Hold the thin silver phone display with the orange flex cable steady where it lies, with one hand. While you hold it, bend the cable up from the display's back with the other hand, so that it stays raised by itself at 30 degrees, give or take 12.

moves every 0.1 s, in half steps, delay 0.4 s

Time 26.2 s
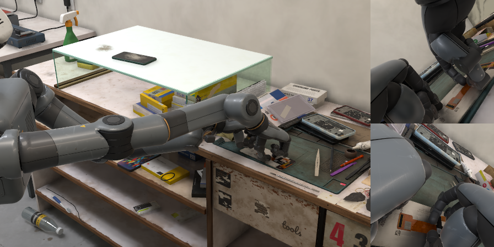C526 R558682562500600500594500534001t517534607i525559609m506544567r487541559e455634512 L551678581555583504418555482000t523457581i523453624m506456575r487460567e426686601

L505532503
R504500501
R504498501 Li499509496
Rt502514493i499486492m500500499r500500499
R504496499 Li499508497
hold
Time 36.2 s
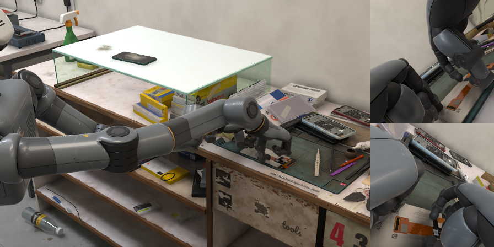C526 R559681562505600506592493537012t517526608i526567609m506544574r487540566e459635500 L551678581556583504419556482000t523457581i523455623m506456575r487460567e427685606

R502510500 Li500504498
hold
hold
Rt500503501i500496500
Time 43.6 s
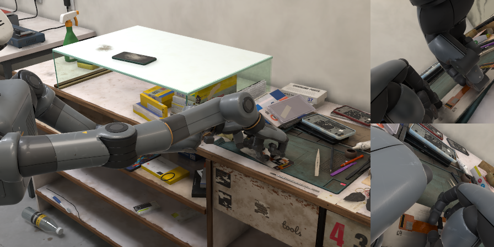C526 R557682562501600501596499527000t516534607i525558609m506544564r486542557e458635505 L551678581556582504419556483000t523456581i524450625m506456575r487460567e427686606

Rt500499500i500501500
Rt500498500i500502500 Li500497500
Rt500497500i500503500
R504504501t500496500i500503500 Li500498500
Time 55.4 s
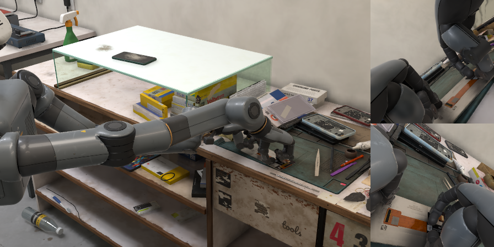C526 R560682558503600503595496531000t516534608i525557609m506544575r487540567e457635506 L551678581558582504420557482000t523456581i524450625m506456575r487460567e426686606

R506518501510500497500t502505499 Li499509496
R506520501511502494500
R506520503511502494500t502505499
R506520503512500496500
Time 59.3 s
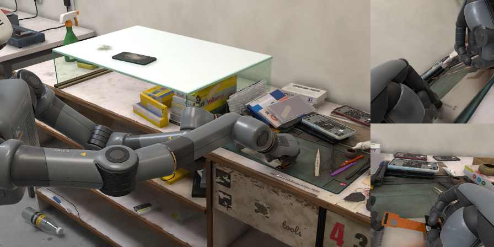C526 R562678557497585552597490521000t517535608i525557609m506544575r487540567e460641486 L551678581557582504420557482000t523456581i524450625m506456575r487460567e426686606

R506506501503500504500t500503499
hold
hold
R504508499t501500499i500503500
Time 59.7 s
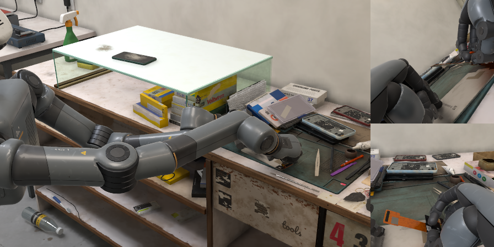C526 R562677557493581558598494520000t517535608i525557609m506544575r487540567e460640488 L551678581557582504420557482000t523456581i524450625m506456575r487460567e426686606

Rt501493500i501509500
R502508498t501489500i501510500
R499508496t500490501
R499506492t500495500
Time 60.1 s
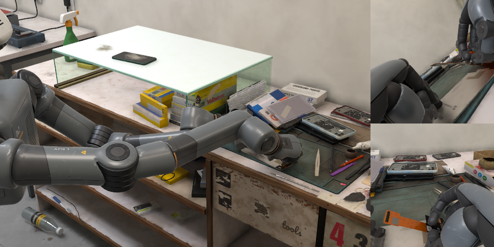C526 R562677557492581559598495520000t517535608i525557609m506544575r487540567e460640489 L551678581557582504420557482000t523456581i524450625m506456575r487460567e426686606

R499500492 L504538501
R500492488498500500500 L502536502
R500484482496500499500 L502534502
R501476476495500497500 L500532502
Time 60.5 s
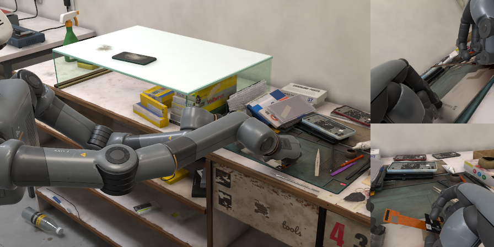C526 R561677556492581558598495520013t518525608i526567609m506544575r487540567e460641487 L551678581557582504420557482000t523456581i524450625m506456575r487460567e426686606

R501470476493500495500 L500528502
R501468478493500495500 L500526502
R500468482493500495500e498478474 L498524502
R500476488495500495500
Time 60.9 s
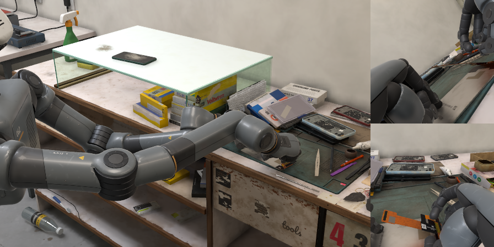C526 R560673553493582557598494520014t518525608i526568609m506544575r487540567e460640481 L551678581557582504420557482000t523456581i524450625m506456575r487460567e426686606

R501484492495500497500 L498522502
hold
hold
hold
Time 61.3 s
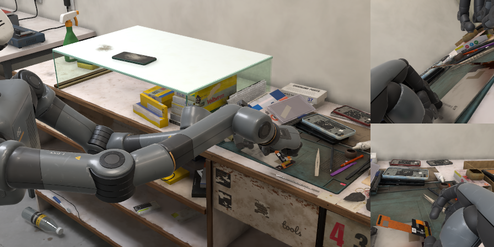C526 R560666548497585553598491520014t518525608i526568609m506544575r487540567e459637475 L551678581557582504419556482000t523456581i524450625m506456575r487460567e426686606

R502502502
L500522502
L500516502
L500508500
L500500500i499509496
L500490500
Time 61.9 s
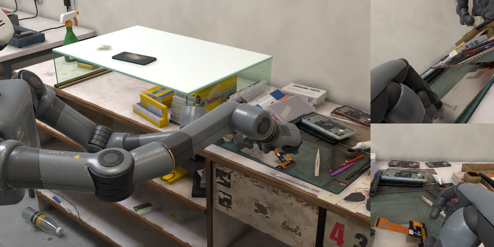C526 R560665547498586552598490520014t518525608i526568609m506544575r487540567e459636473 L550678581557582504419556482000t523456581i524450625m506456575r487460567e426686606

L500476502i500506497
L500460500i500504498
L500454500i500501500
L498458500i500500501
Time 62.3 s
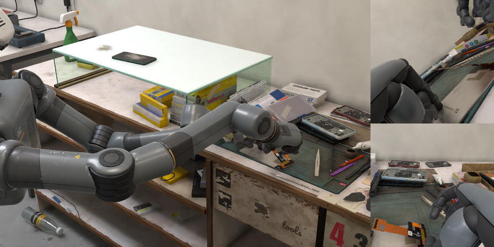C526 R560665547498586552598491520014t518525608i526568609m506544575r487540567e459636474 L550677581555583504418555482000t523457581i523454623m506456575r487460567e427685606

L500466500i500498501
L500474500
L500486500i500501500
Li500501500
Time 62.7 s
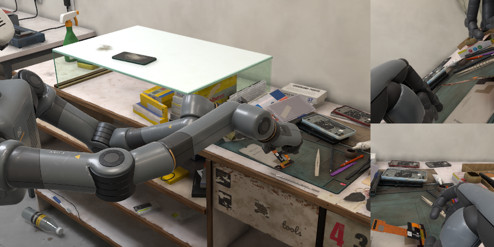C526 R560665547498586552598491520014t518525608i526568609m506544575r487540567e459636474 L550670581555583504418555482000t523457581i523455623m506456575r487460567e429683606

hold
hold
hold
hold
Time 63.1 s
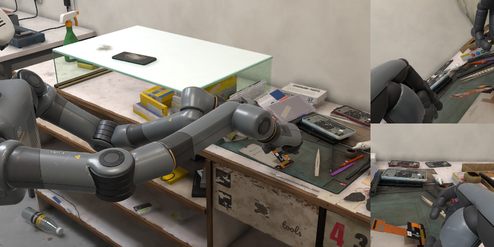C526 R560665547498586552598491520014t518525608i526568609m506544575r487540567e459636473 L550665581555583505418555482000t523456581i523453624m506456575r487460567e431681606

L500502498
hold
hold
hold
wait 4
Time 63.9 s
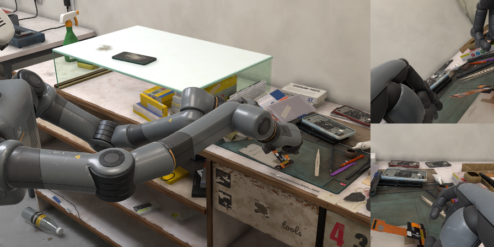C526 R560665547498586552598491520014t518525608i526568609m506544575r487540567e459636473 L551665581555583505418555482000t523456581i523453624m506456575r487460567e431681606

hold
hold
hold
hold
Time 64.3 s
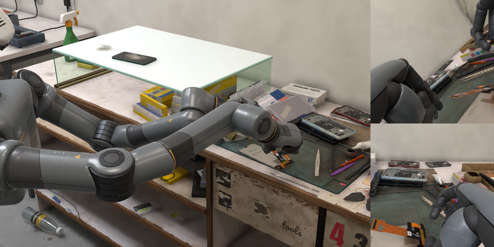C526 R560665547498586552598491520014t518525608i526568609m506544575r487540567e459636473 L551665581555583504418555482000t523456581i523453624m506456575r487460567e431681606

hold
hold
hold
hold
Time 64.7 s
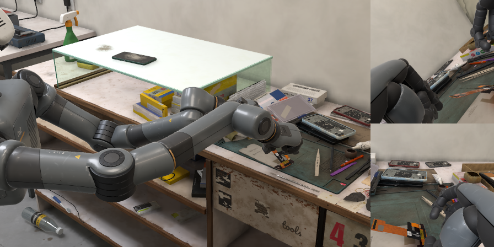C526 R560665547498586552598491520014t518525608i526568609m506544575r487540567e459636473 L551665581555583504418555482000t523456581i523453624m506456575r487460567e431681606

done
